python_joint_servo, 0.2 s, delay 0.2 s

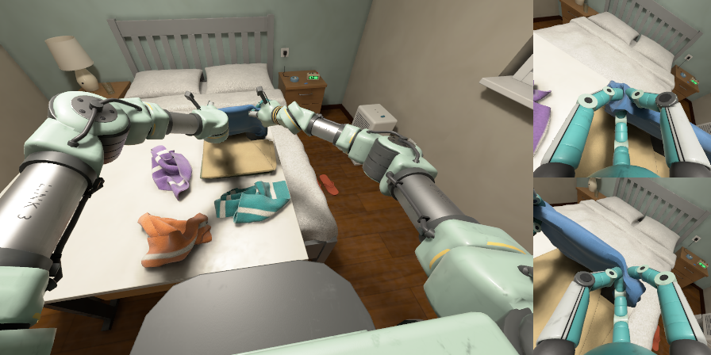R joints 74 22 -79 64 -150 26 -46, 811 -70 1007, 84 42 -34, 39 -91 -15, 2, tips 0 -7 145, 11 10 145, -6 0 143. L joints 97 6 -130 63 -165 67 60, 810 126 1006, 90 25 -37, 44 -48 76, 6, tips 0 13 144, 7 -1 145, -10 -8 142. Torso joints 377. Base. Head -8 48. Camera 107 -12 1409, 66 -9 -75, -14 -99 0
right.servo_j([1.294, 0.388, -1.382, 1.122, -2.620, 0.458, -0.808])
right.gripper.move(0.002)
right.move_thumb(0.000, -0.007, 0.145)
right.move_index(0.011, 0.010, 0.145)
right.move_middle(-0.006, 0.000, 0.143)
left.servo_j([1.692, 0.104, -2.267, 1.107, -2.877, 1.162, 1.041])
left.gripper.move(0.006)
left.move_thumb(0.000, 0.013, 0.144)
left.move_index(0.007, -0.001, 0.145)
left.move_middle(-0.010, -0.008, 0.142)
torso.move(0.377)
base.move(0.000, 0.000, 0.000)
head.move(-0.141, 0.836)

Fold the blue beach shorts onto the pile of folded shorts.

right.servo_j([1.279, 0.411, -1.365, 1.182, -2.663, 0.493, -0.789])
right.gripper.move(0.025)
right.move_thumb(0.000, 0.017, 0.127)
right.move_index(-0.018, -0.010, 0.119)
right.move_middle(0.022, -0.012, 0.120)
left.servo_j([1.718, 0.109, -2.293, 1.165, -2.869, 1.196, 1.060])
left.gripper.move(0.020)
left.move_thumb(0.000, -0.009, 0.130)
left.move_index(-0.024, 0.014, 0.118)
left.move_middle(0.015, 0.008, 0.122)
torso.move(0.376)
head.move(-0.142, 0.836)
